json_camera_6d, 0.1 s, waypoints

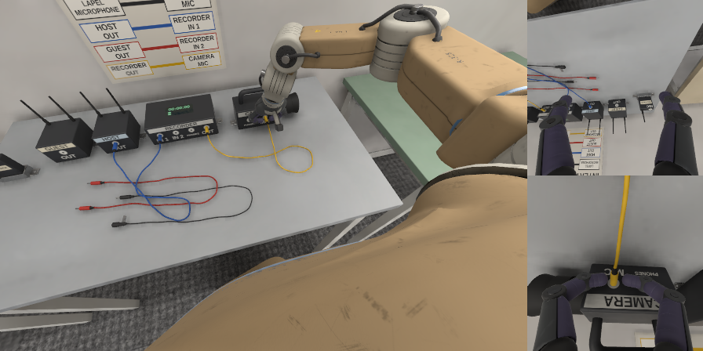R 7 -190 700, -12 14 98, -96 23 -15, 19, tips 0 -18 130, 0 17 131. L -558 121 307, -8 5 100, -99 13 -9, 126, tips 0 75 146, 0 -74 147. Base. Head -29 57. Camera 524, 0 -54 -84
{"right": {"position": [0.007, -0.190, 0.700], "rotation": [0.247, 0.963, -0.105, -0.961, 0.230, -0.152], "gripper": 0.019, "thumb": [0.000, -0.018, 0.130], "index": [0.000, 0.017, 0.131]}, "left": {"position": [-0.558, 0.121, 0.307], "rotation": [0.137, 0.990, -0.042, -0.987, 0.133, -0.087], "gripper": 0.126, "thumb": [0.000, 0.075, 0.146], "index": [0.000, -0.074, 0.147]}, "base": [0.000, 0.000, 0.000], "head": [-0.514, 0.999]}

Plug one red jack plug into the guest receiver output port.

{"right": {"position": [0.017, -0.186, 0.655], "rotation": [0.320, 0.943, -0.089, -0.934, 0.298, -0.196], "gripper": 0.019, "thumb": [0.000, -0.018, 0.130], "index": [0.000, 0.018, 0.131]}, "left": {"position": [-0.559, 0.121, 0.307], "rotation": [0.137, 0.990, -0.042, -0.987, 0.133, -0.088], "gripper": 0.126, "thumb": [0.000, 0.075, 0.146], "index": [0.000, -0.074, 0.147]}, "base": [0.000, -0.001, 0.000], "head": [-0.507, 0.992]}
